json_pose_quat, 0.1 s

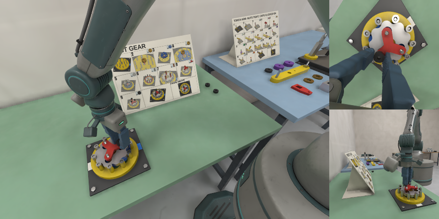R 515 310 78, 0 0 -100, 96 26 0, 26. Camera 175 368 499, 57 -45 -69, -65 -76 -4
{"arm": {"position": [0.515, 0.310, 0.078], "rotation": [0.001, -0.606, -0.795, -0.001], "gripper": 0.026}}

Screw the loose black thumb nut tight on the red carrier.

{"arm": {"position": [0.515, 0.309, 0.078], "rotation": [0.001, -0.662, -0.750, -0.001], "gripper": 0.018}}
